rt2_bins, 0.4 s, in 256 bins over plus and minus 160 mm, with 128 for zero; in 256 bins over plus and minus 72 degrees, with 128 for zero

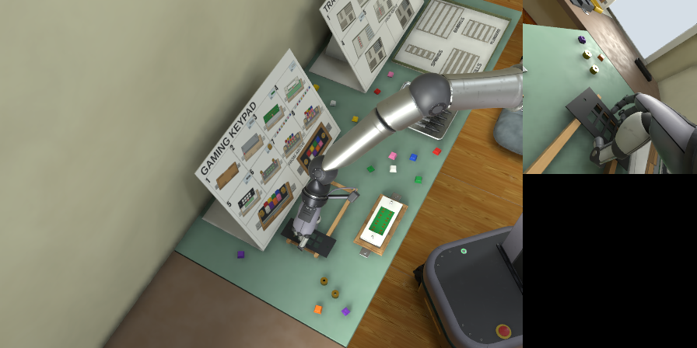R 635 -89 14, 1 0 -100, 72 69 0, 31, tips 13 9 94, 13 70 95, 5 37 56, -8 35 50. Base. Camera 776 497 1312, -5 -53 -85, -96 25 -10

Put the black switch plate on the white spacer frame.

0 127 127 126 128 128 128 170 128 130 127 129 126 126 128 128 127 128 128 127 128 128 128
